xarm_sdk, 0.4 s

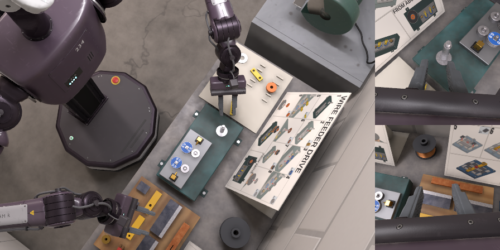R 542 -250 218, 69 21 -70, 30 -95 0, 47. L 544 188 127, 43 -55 -72, -79 -62 -1, 30. Base. Camera 633 -167 1401, -13 18 -97, 82 57 0
right.set_servo_cartesian([542.5, -250.2, 218.1, 179.7, -45.9, 17.5])
right.set_gripper_position(362)
left.set_servo_cartesian([544.3, 188.3, 126.6, -179.5, -44.3, -52.3])
left.set_gripper_position(234)
base.move(0.0, 0.0, 0.0)

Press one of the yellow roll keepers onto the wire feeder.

right.set_servo_cartesian([542.6, -250.1, 218.4, 179.7, -45.9, 17.5])
left.set_servo_cartesian([546.2, 239.6, 79.3, -179.9, -43.6, -63.1])
base.move(0.0, 0.1, 0.0)
